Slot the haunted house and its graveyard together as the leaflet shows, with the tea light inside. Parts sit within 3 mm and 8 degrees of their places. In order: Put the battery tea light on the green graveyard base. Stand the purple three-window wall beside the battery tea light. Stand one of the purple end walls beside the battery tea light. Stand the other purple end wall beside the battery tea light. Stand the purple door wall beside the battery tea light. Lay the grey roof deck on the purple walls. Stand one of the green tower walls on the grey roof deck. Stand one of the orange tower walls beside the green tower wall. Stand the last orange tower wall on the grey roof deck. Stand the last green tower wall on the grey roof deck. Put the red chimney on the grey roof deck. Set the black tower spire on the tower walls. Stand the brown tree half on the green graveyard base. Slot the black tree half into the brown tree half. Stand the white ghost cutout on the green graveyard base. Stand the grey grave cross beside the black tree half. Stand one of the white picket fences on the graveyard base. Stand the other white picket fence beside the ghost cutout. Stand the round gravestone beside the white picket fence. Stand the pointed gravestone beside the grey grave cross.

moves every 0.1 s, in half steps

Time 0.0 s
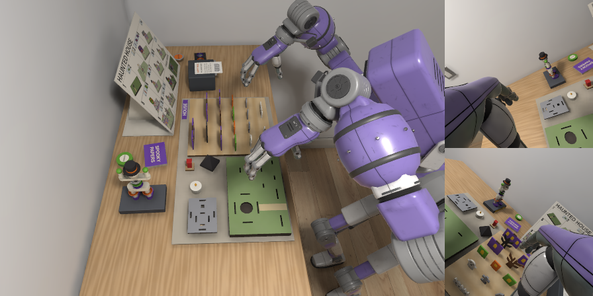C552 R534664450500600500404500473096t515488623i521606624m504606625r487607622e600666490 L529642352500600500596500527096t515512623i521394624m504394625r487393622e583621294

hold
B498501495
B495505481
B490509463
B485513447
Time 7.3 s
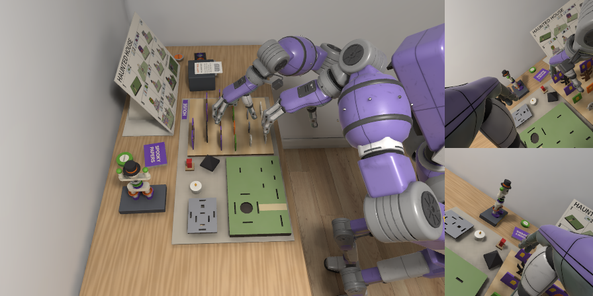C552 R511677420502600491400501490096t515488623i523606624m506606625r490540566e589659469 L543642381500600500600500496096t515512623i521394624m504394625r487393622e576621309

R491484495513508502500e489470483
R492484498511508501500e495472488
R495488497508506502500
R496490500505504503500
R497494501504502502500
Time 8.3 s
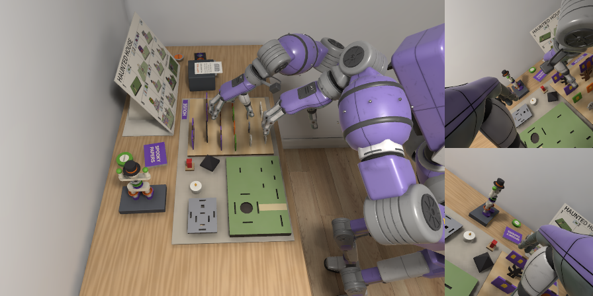C552 R509673419500600500400500497096t515489623i523602625m506605625r490540566e587653465 L543643379499600501600501494096t515512623i521394624m504394625r487393622e576622306

R474502467t500512501i501488500m500488500 L495522427515518510500
R466518456t500513500i501490500m500488500 L495524423516520508500
R460534450t500512500i500489500m500488500e467504458 L494526420516522508500
R459540448500502500500t500512500i500496500m500488500e468504457 L492526419516524508500e531562388
R459542445t500506500i500496500m500495500 L492526415518524509500
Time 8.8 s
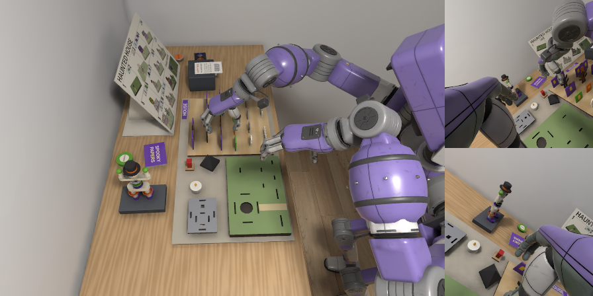C552 R500679408500600500400500497060t515509624i524583626m506584625r490540566e579653455 L541649359492598516596512476096t515512623i521394624m504394625r487393622e579637277

R459546445t500504500i500497500m500496500 L492526410518524509500
R459548448t500508499i500494499m500496499r500500499 L492530410518524509500
R460550450t500501500i500499500m501498500r499500500 L492530410517524511500
R462550451t501509499i500495499m500495499 L494528411517524511500
R464550452t500497500i500501500m500501500r500500501 L493528413518524509500
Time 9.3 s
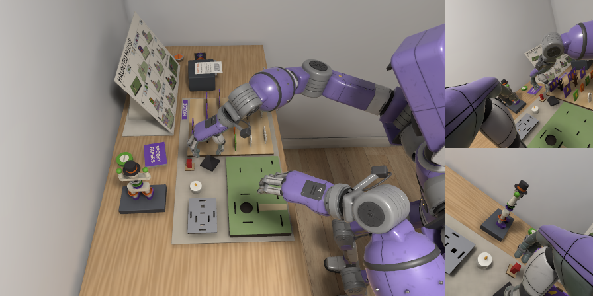C552 R490690395501600500400501498049t515516624i524580625m506580625r490540565e571658441 L539656339488594532588525460096t515512623i521394624m504394625r487393622e596656252

R462552451 L490530414518524509500e588542446
R465550455 L491528417518524509500
R470548462 L493528418518522509500
R478542473 L493526422516520508500
R485534481 L492524428513520509500
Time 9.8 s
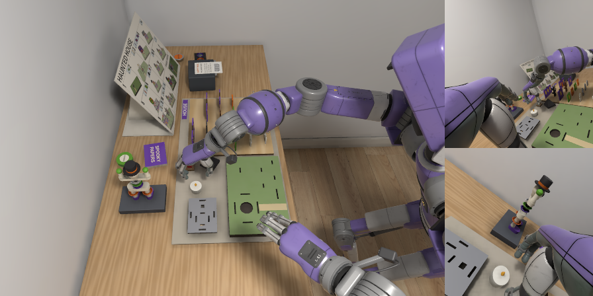C552 R481703384500600500400500498052t515514624i524580625m506580625r490540566e567664427 L537663317489586549576539448096t515512623i521394624m504394625r487393622e616664242

R490528488 L492520437512518508500
R496516494 L495512461508510506500
R498504499 L500504487504504502500
hold
hold
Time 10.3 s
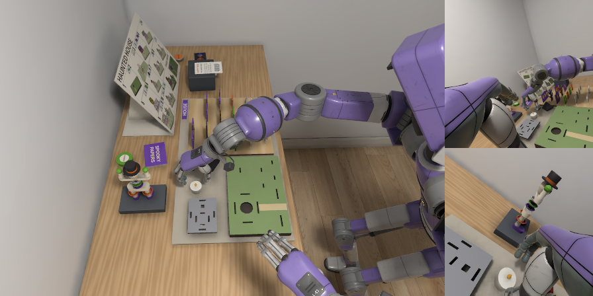C552 R480708382500600500400500498052t515514624i524580625m506580625r490540566e566666425 L536666307490581557568547444096t515512623i521394624m504394625r487393622e620666241

hold
R500500500
R500514500
R501540498
R501550498
R501536498e501510503
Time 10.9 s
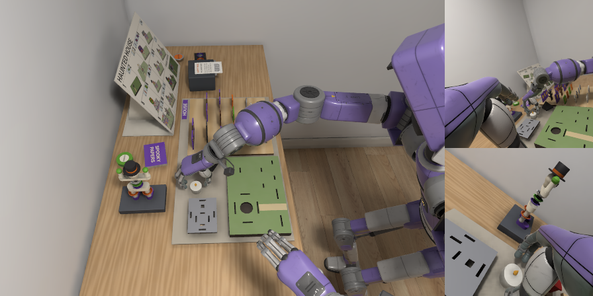C552 R480714381500600500400500498052t515514624i524580625m506580625r490540566e566669425 L536666307490582557568547444096t515512623i521394624m504394625r487393622e620666241

R500516500
R500504500 L500500500
hold
Rt500503500i500497500m500498500
Rt500505500i500495500m500496500
Rm500496500
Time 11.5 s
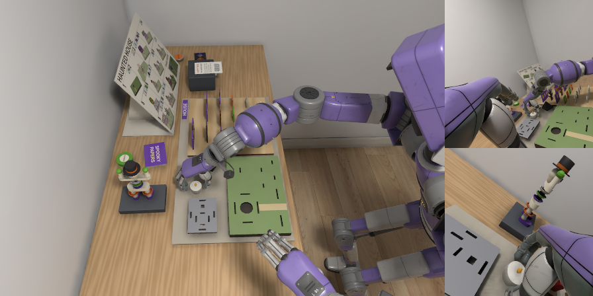C552 R480716381500600500400500498047t515516624i524577625m506578625r490540566e566669425 L536666307490582557568547444096t515512623i521394624m504394625r487393622e620666241

Rt500504500i500496500m500496500
Rt500503500i500496500m500496500
Rt500503500i500496500m500496500
Rt500503500i500496500m500496500
Rt500503500i500496500m500496500
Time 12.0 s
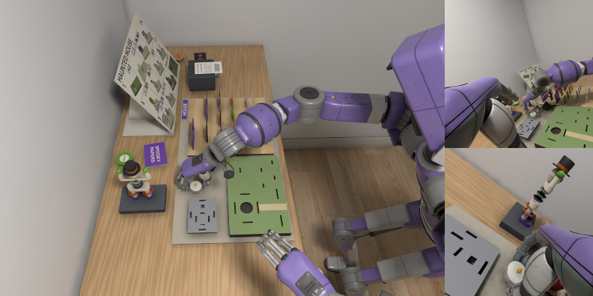C552 R480716381500600500400500498036t515521624i524571625m506572625r490540566e566669425 L536666307490582557568547444096t515512623i521394624m504394625r487393622e620666241

Rt500503500i500496500m500496500
Rt500499500i500501500m500496500
Rt500502500i500499500m501500500
Rt501509498i499496499m500498499r500500498
Rt501516497i499493499m500495498r500500497
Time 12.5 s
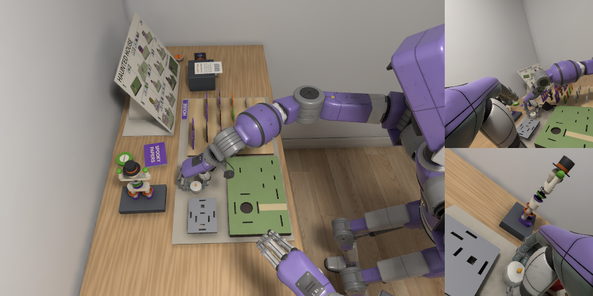C552 R480716381500600500400500498032t515522624i524569625m506570625r490540565e566669425 L536666307490582557568547444096t515512623i521394624m504394625r487393622e620666241

Rt501512498i499495499m500495499r500500497
Ri499493499m500494499r500500497
Rt501511498m500494498r500500497
R500498500r500500497
R503482499t501513497r500500497
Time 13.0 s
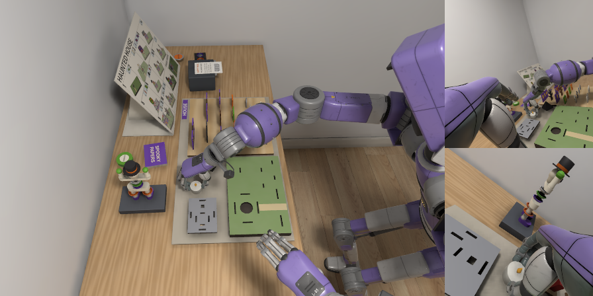C552 R480716381500600500400500498031t515523624i523569626m506569625r490541560e566669425 L536666307490582557568547444096t515512623i521394624m504394625r487393622e620666241

R509462496r500501497
R536454483
R567458467t501514497i499493498m500494498r500501498
R585470458i499492498m499493498r500501498
R590480456499498497500t501516497e509486531
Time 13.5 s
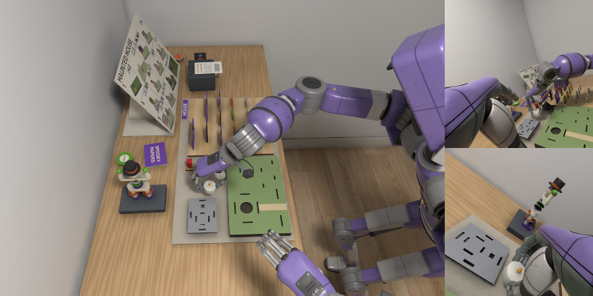C552 R494706374499600500400499498031t515523624i523569625m506569625r490542556e568665432 L536666307490582557568547444096t515512623i521394624m504394625r487393622e620666241

R596490453r500501499e505488521
R593498455t501516496e505494516
R586506459e503500508
R576512462e500504500
R558520471e498508495
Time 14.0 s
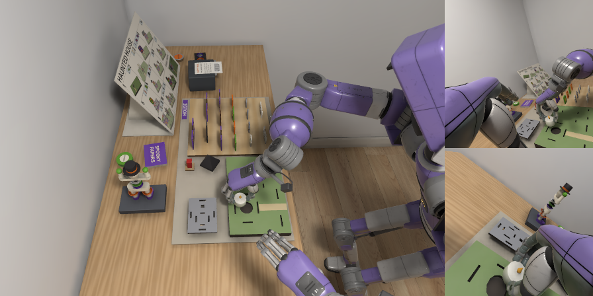C552 R516707363500600499400500497031t515523624i523569625m506569625r490543556e569664435 L536666307490582557568547444096t515512623i521394624m504394625r487393622e620666241

R537524481
R515516492
hold
hold
hold
R501500498
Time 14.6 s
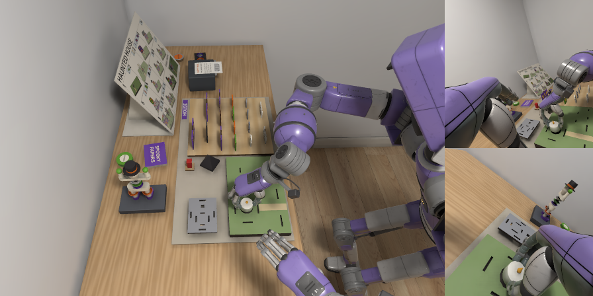C552 R519709362501600500400501497031t515523624i523569625m506569625r490543556e569665435 L536666307490582557568547444096t515512623i521394624m504394625r487393622e620666241

R503504499499500502500
R502506501
R502506501
R500506500
R500506500
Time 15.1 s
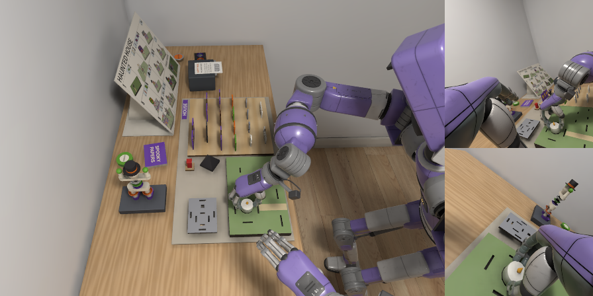C552 R520711362500600499400500497031t515523624i523569625m506569625r490543556e569666435 L536666307490582557568547444096t515512623i521394624m504394625r487393622e620666241

R500506500
R500506500t500516497i499491498
R500508500
R500510500
R500510500
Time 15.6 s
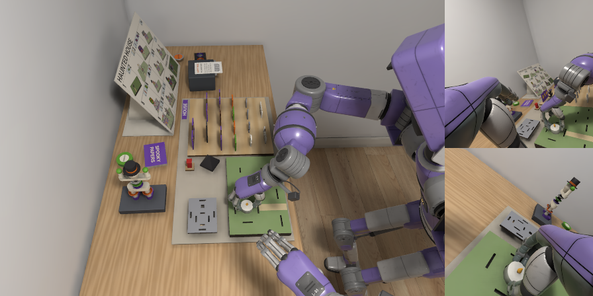C552 R520713362500600499400500497031t514523625i523569625m506569625r490543556e569667435 L536666307490582557568547444096t515512623i521394624m504394625r487393622e620666241

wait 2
Rt501514497i500493498
Rt500506499i500497499m500497499
Rt500499500i500501500m500501500
Rt500499500
Rt500498500i500502500m500502500
Rt500498500i500502500m500502500
Rt500496500i500505500m500504500
Rt500493500i500508500m500507500r500498505
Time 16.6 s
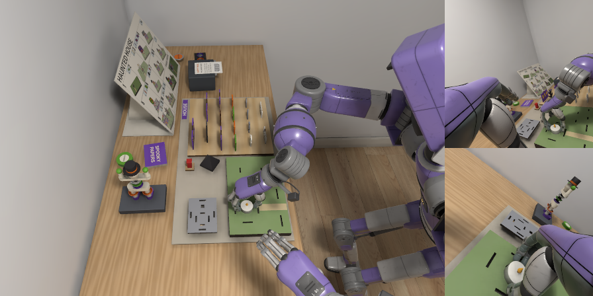C552 R520713362500600499400500497038t514520625i524572625m506573625r490543556e569668435 L536666307490582557568547444096t515512623i521394624m504394625r487393622e620666241

Rt501495500r500499505
Rm501504500r500499505
Rr500499505
Rr500499505
R500498500
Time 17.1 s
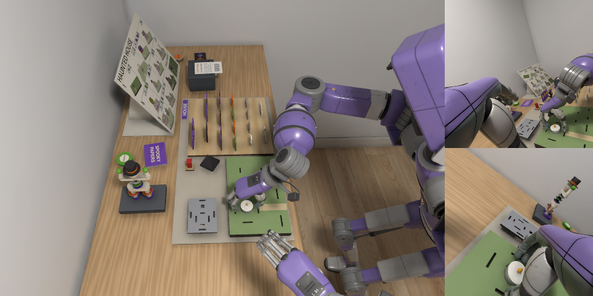C552 R520713362500600499400500497050t515515625i524579625m507579625r490540564e569668435 L536666307490582557568547444096t515512623i521394624m504394625r487393622e620666241

R500482500
R499458502
R485446526
R466448557499500502500t500502500i500498500m500498500e514470539
R452460581t500508500i500493500m500493500
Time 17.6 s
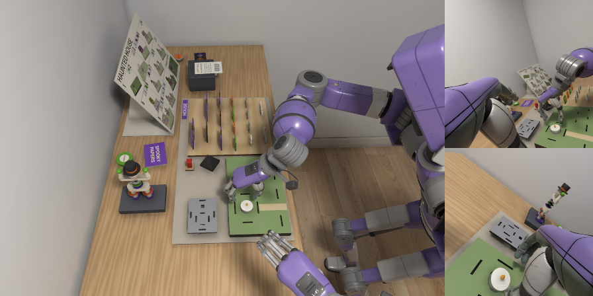C552 R516704367500600499400499497049t515515625i524579625m507579625r490541566e570663439 L536666307490582557568547444096t515512623i521394624m504394625r487393622e620666241

R444470592499502502500t500512500i500488500m500488500
R439480597t500512500i500488500m500488500
R439484597501500503500t500511500i500489500m500489500
R441486598t500504499i499497499m500498499
R442490596500500504500t500500499i500498500m500499500e518496532
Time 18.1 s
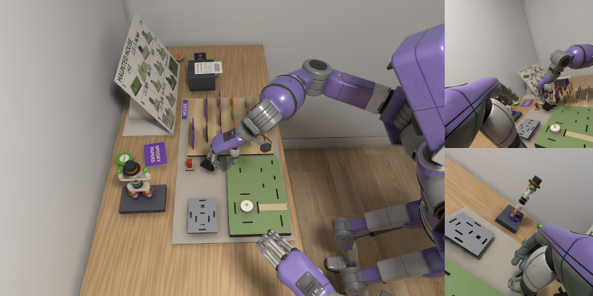C552 R501698392498600499400498497018t515530625i524563625m507563625r490541566e575662450 L536666307490582557568547444096t515512623i521394624m504394625r487393622e620666241

R441492598500502504500t500500499i500499500m500499500
R440492600t500507498i500496499m500495499r500500499
R443498594501500503500t501513497i499493498m499493498r500500497
R440500595t500500501i500499500m500499500r500500501
R443502590501502503500t500497501m500500501r500500501
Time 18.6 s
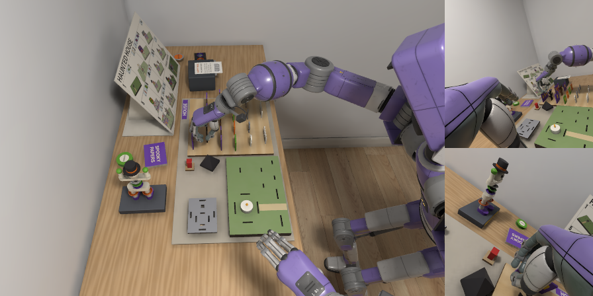C552 R487696415496600499400496497006t516538622i523558624m506559624r490541564e577663454 L536666307490582557568547444096t515512623i521394624m504394625r487393622e620666241

R447506585500502504500t499493502m500503501r500500502
R459512567t500498501
R472516546
R485512521
R494506508
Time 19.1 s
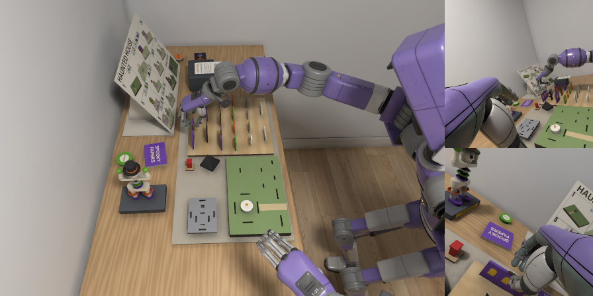C552 R476699433494600499400494498014t515532624i524561625m506562625r490540566e575664450 L536666307490582557568547444096t515512623i521394624m504394625r487393622e620666241

R499500502502500501500
R500500500
hold
R496512498
R495526497502500501500t500502500m500499500
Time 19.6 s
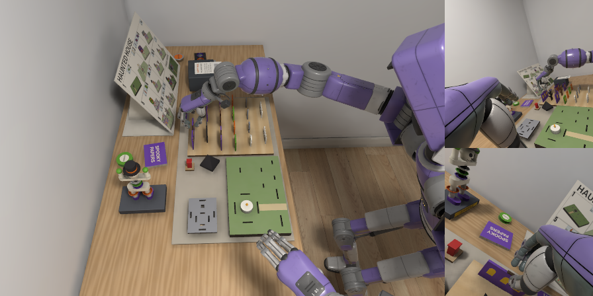C552 R475700433494600499400494498014t515532624i524561625m506562625r490540566e575665450 L536666307490582557568547444096t515512623i521394624m504394625r487393622e620666241

R496530498t500505500i500496500m500496500
R501522498t500505500e502502505
R500512500t500505500i500496500m500496500e503498504
Rt500504500i500496500m500496500
Rt500504500i500496500m500496500
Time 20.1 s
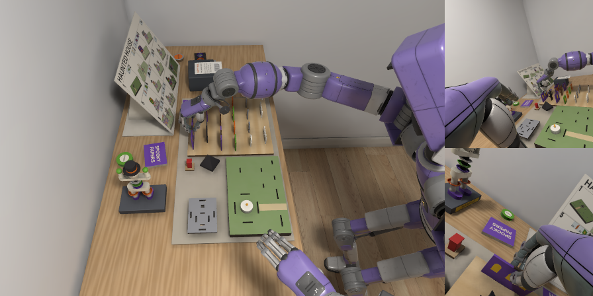C552 R475705433494600500400494498004t515538624i524557625m506557625r490540566e575666450 L536666307490582557568547444096t515512623i521394624m504394625r487393622e620666241

Rt500501500i500495500m500496500
Rt500503499i500499500m500500499
Rt501508497i499498499m500498499r500500499
Rt501514495i498496498m500497498r500500497
Rt501513495i498494497m500495497
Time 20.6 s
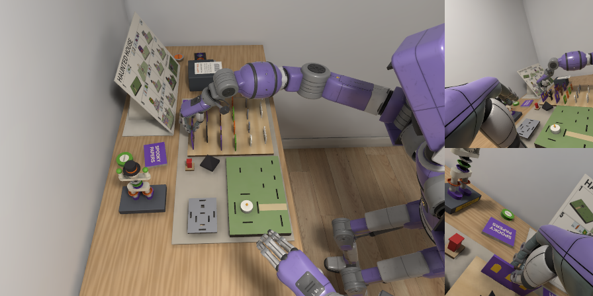C552 R475705433494600500400494498000t515540624i524555626m506555625r490541565e575666450 L536666307490582557568547444096t515512623i521394624m504394625r487393622e620666241

Rm500494497r500500497
Rr500500497
Rm499494498
R500498500r500500497
R501482498
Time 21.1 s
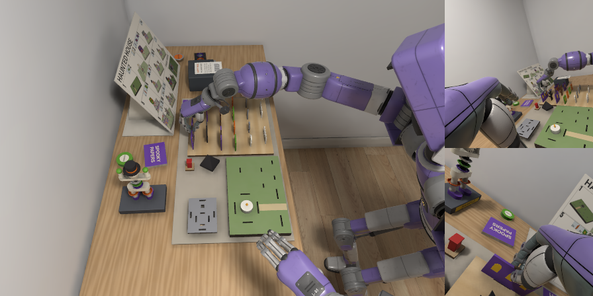C552 R475705433494600500400494498000t515540624i523555625m506555625r490541560e575666450 L536666307490582557568547444096t515512623i521394624m504394625r487393622e620666241

R503460495r500501497
R516442470
R528438440
R542448418r500501498
R547464409
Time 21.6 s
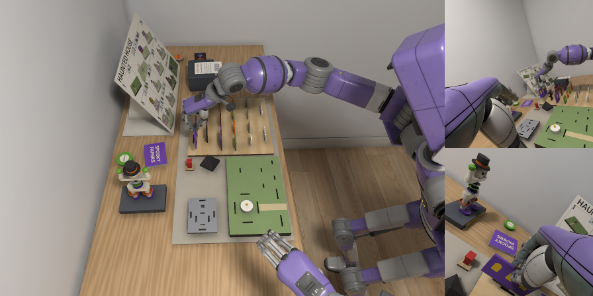C552 R480692422493600500400493498000t515540624i523555625m506555625r490542557e576661451 L536666307490582557568547444096t515512623i521394624m504394625r487393622e620666241

R548474403e498480495
R549482399e495482488
R551490396e493484483
R551496400
R549496399
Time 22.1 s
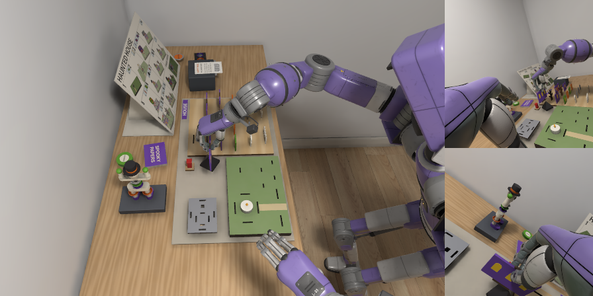C552 R492688399493600500400493498000t515540624i523555625m506555625r490542556e574657448 L536666307490582557568547444096t515512623i521394624m504394625r487393622e620666241

R550504398
R550510398
R549518399e482494452
R545526408
R542532418
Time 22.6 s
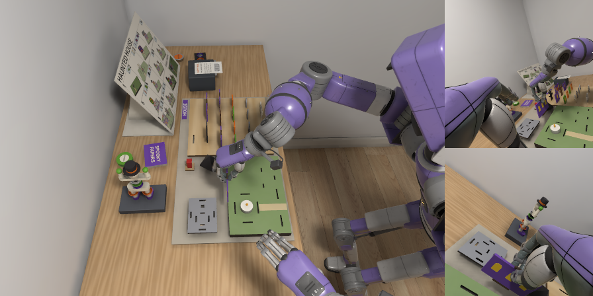C552 R506691370493600500400493498000t515540624i523555625m506555625r490542556e570656437 L536666307490582557568547444096t515512623i521394624m504394625r487393622e619666241

R531540440
R517540466
R508528484
hold
hold
